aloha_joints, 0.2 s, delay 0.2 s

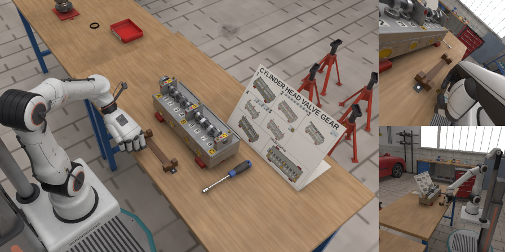R joints -33 -9 139 -59 86 108, 366 46 11, 0 0 -100, 11 -99 0, 6, tips 24 47 155, 25 87 157, 9 62 105, -14 57 93, -30 55 85. Torso joints 377. Base. Camera -43 -783 1178, 43 49 -76, 75 -66 0
[-0.576, -0.163, 2.422, -1.036, 1.508, 1.891, 0.05, 0.024, 0.047, 0.155, 0.025, 0.087, 0.157, 0.009, 0.062, 0.105, -0.014, 0.057, 0.093, -0.030, 0.055, 0.085, 0.377, 0.000, 0.000, 0.000]

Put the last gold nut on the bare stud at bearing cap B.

[-0.561, -0.134, 2.413, -1.031, 1.491, 1.914, 0.04, 0.024, 0.047, 0.155, 0.025, 0.086, 0.157, 0.009, 0.062, 0.106, -0.014, 0.057, 0.093, -0.030, 0.056, 0.084, 0.377, 0.000, 0.000, 0.000]
